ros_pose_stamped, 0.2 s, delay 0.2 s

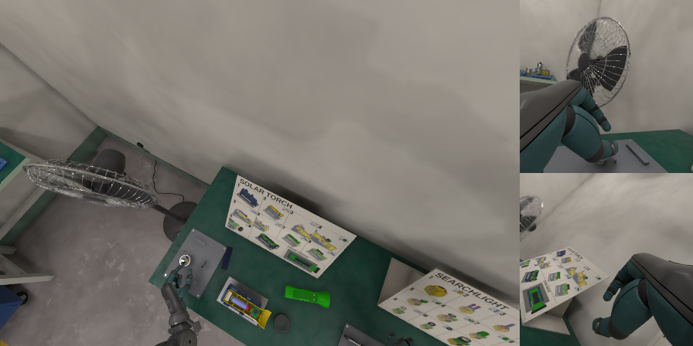R 52 -390 1002, 68 31 -67, 53 43 74, 17, tips 15 24 124, 15 69 125, 6 44 75, -10 40 66. L 163 273 877, 84 -15 -53, -40 -82 -41, 7, tips 15 -31 124, 16 -63 125, 6 -44 74, -10 -40 66. Base. Head 6 69. Camera 215 6 1790, 36 4 -93, 10 -99 0
right_pose: {position: {x: 0.0522, y: -0.3902, z: 1.0025}, orientation: {x: 0.428, y: 0.806, z: 0.323, w: 0.251}}
right_gripper: {position: 0.0170}
right_thumb: {thumb_x: 0.0154, thumb_y: 0.0243, thumb_z: 0.1245}
right_index: {index_x: 0.0153, index_y: 0.0689, index_z: 0.1251}
right_middle: {middle_x: 0.0060, middle_y: 0.0436, middle_z: 0.0745}
right_ring: {ring_x: -0.0096, ring_y: 0.0401, ring_z: 0.0661}
left_pose: {position: {x: 0.1630, y: 0.2734, z: 0.8766}, orientation: {x: -0.825, y: 0.290, z: -0.479, w: 0.081}}
left_gripper: {position: 0.0073}
left_thumb: {thumb_x: 0.0149, thumb_y: -0.0309, thumb_z: 0.1243}
left_index: {index_x: 0.0155, index_y: -0.0627, index_z: 0.1253}
left_middle: {middle_x: 0.0063, middle_y: -0.0437, middle_z: 0.0741}
left_ring: {ring_x: -0.0099, ring_y: -0.0404, ring_z: 0.0658}
base: {forward: 0.0000, left: 0.0000, turn_left: 0.000}
head: {pan: 0.100, tilt: 1.200}

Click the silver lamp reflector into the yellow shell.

right_pose: {position: {x: 0.0555, y: -0.3987, z: 0.9987}, orientation: {x: 0.485, y: 0.765, z: 0.337, w: 0.257}}
right_thumb: {thumb_x: 0.0155, thumb_y: 0.0244, thumb_z: 0.1245}
right_index: {index_x: 0.0151, index_y: 0.0693, index_z: 0.1251}
right_middle: {middle_x: 0.0064, middle_y: 0.0436, middle_z: 0.0742}
right_ring: {ring_x: -0.0101, ring_y: 0.0401, ring_z: 0.0659}
left_pose: {position: {x: 0.1676, y: 0.2816, z: 0.8478}, orientation: {x: -0.830, y: 0.264, z: -0.479, w: 0.105}}
left_thumb: {thumb_x: 0.0147, thumb_y: -0.0312, thumb_z: 0.1243}
left_index: {index_x: 0.0147, index_y: -0.0631, index_z: 0.1254}
left_middle: {middle_x: 0.0063, middle_y: -0.0436, middle_z: 0.0738}
left_ring: {ring_x: -0.0099, ring_y: -0.0404, ring_z: 0.0657}
base: {forward: 0.0000, left: 0.0001, turn_left: 0.000}
head: {pan: 0.099, tilt: 1.201}
